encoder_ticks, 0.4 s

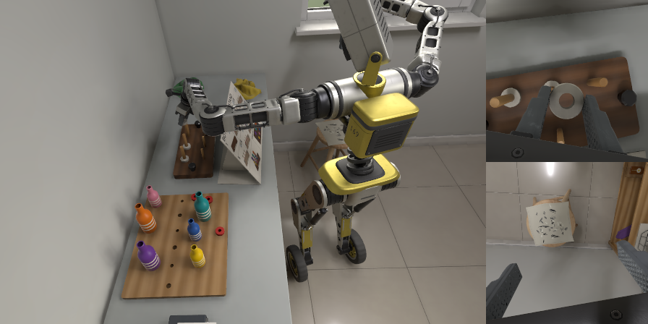R joints 117 41 -104 81 -70 97 -141, 498 -239 362, 0 0 -100, 0 100 0, 110. L joints 65 84 -71 82 -111 69 54, 432 617 185, 24 32 -92, 80 -61 0, 37. Torso joints 418. Base. Camera -667 603 1003, 67 -15 -73, -27 -96 -5
3383,2511,863,2965,1246,3157,439,110,2786,3008,1242,2980,789,2836,2667,37,418,0,0,2048

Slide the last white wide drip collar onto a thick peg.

3383,2511,863,2965,1246,3156,439,110,2824,2864,1213,2803,786,2790,2541,27,418,0,0,2048
